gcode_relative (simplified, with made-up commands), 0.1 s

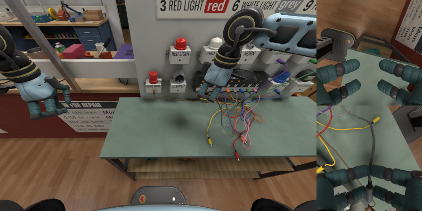R 423 -184 224, 1 3 -100, -82 57 1, 0, tips 19 -6 109, 19 7 108, -19 11 108, -19 -11 108. L 362 327 221, 0 0 -100, 96 27 0, 25, tips 19 21 109, 19 -21 109, -19 -21 109, -19 21 109. Base. Head 0 48. Camera 132 0 502, 67 0 -74, 0 -100 0

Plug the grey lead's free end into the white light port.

T1 G91 G1 X12.2 Y-13.9 Z17.3 A0.0 B-0.2 C-9.7 S0.0
T2 G91 G1 X0.0 Y0.0 Z0.0 A0.0 B0.0 C0.0 S25.7
